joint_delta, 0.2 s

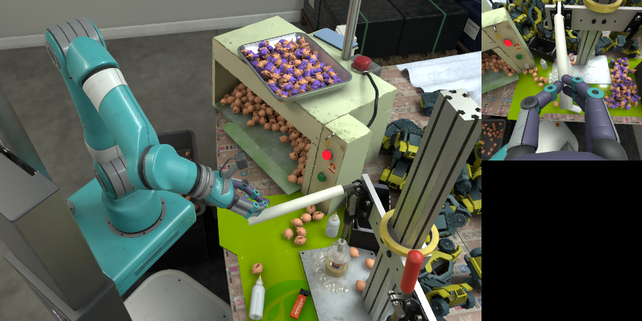R joints 105 -11 135 50 60 -32, 139 -323 1095, 60 -52 -61, -66 -75 0, 0, tips 0 -4 122, 10 6 124, -10 7 124. Torso joints 540. Camera -274 -609 1710, 55 44 -71, 60 -80 -3

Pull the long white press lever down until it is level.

R522465456424563558593t500444502i500547502m500550501
